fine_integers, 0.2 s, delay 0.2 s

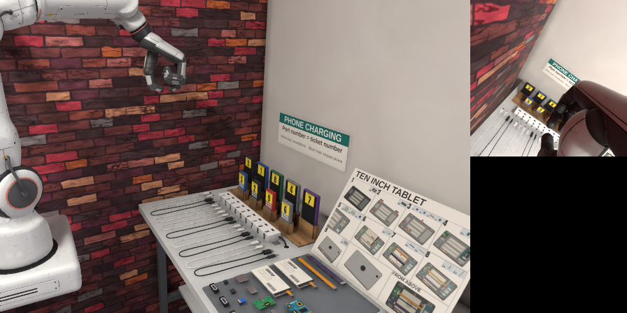R 524 226 464, -1 2 -100, 100 1 -1, 2, tips 25 49 154, 25 84 156, 9 62 106, -14 57 94, -30 55 85. Base. Camera 134 -944 662, 46 83 -32, 88 -48 3
52366,22641,46380,-21960,-22141,-83,225,2458,4942,15422,2549,8390,15621,929,6203,10576,-1429,5682,9396,-3041,5533,8463,0,0,0

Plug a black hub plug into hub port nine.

52586,24646,44983,-21140,-21999,-652,229,2464,4950,15422,2538,8373,15618,885,6200,10587,-1439,5683,9415,-2955,5538,8505,2,-4,0
